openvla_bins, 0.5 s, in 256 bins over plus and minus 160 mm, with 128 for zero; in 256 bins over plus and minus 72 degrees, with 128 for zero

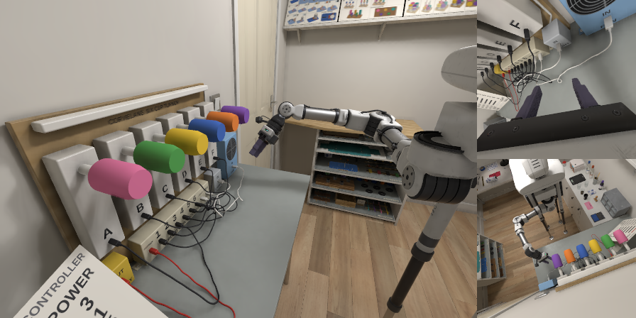R 69 -25 925, -58 81 10, 32 12 94, 60. Base. Camera 1391, -2 -90 -43

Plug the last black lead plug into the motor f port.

208 143 122 147 128 120 139 128 128 128
